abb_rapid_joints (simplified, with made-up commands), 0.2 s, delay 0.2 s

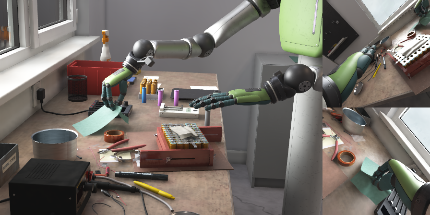R joints 49 18 -36 58 21 -59 28, 745 -218 74, 5 2 -100, 99 -10 4, 0, tips 16 39 124, 21 52 125, 4 53 124, -13 49 121, -28 50 109. L joints 38 49 -39 82 79 -33 -25, 672 299 145, 36 -20 -91, -78 47 -41, 30, tips 55 -104 75, 27 -143 97, 4 -154 102, -17 -145 97, -40 -123 85. Camera 1430 1231 529, -50 -82 -27, -86 51 3
T_ROB_R: MoveAbsJ [48.6,17.6,-35.6,58.5,20.5,-59.0,28.2], v10, fine, tool0;
T_ROB_R: g_MoveTo 0.0;
T_ROB_R: Set_thumb [15.6,39.4,123.8];
T_ROB_R: Set_index [21.3,52.1,125.2];
T_ROB_R: Set_middle [4.5,53.4,124.1];
T_ROB_R: Set_ring [-12.7,48.6,121.4];
T_ROB_R: Set_little [-27.9,49.9,109.3];
T_ROB_L: MoveAbsJ [37.7,49.3,-38.8,82.0,79.2,-32.7,-24.9], v10, fine, tool0;
T_ROB_L: g_MoveTo 29.8;
T_ROB_L: Set_thumb [55.4,-103.7,74.5];
T_ROB_L: Set_index [26.7,-143.4,96.7];
T_ROB_L: Set_middle [4.5,-153.5,102.0];
T_ROB_L: Set_ring [-17.3,-144.9,97.1];
T_ROB_L: Set_little [-40.0,-123.2,85.0];

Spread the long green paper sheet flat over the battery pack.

T_ROB_R: MoveAbsJ [50.2,21.9,-34.5,72.2,23.2,-65.5,25.0], v300, fine, tool0;
T_ROB_R: Set_thumb [15.6,45.0,121.9];
T_ROB_R: Set_index [20.9,49.0,123.9];
T_ROB_R: Set_middle [4.4,53.0,124.2];
T_ROB_R: Set_ring [-12.6,48.2,121.3];
T_ROB_R: Set_little [-27.7,50.6,109.3];
T_ROB_L: MoveAbsJ [37.7,49.3,-38.8,82.1,79.2,-32.7,-24.9], v10, fine, tool0;
T_ROB_L: g_MoveTo 29.5;
T_ROB_L: Set_thumb [55.1,-103.9,74.5];
T_ROB_L: Set_index [27.2,-143.1,97.2];
T_ROB_L: Set_middle [4.3,-153.0,101.8];
T_ROB_L: Set_ring [-17.2,-144.9,97.9];
T_ROB_L: Set_little [-39.5,-122.6,85.2];
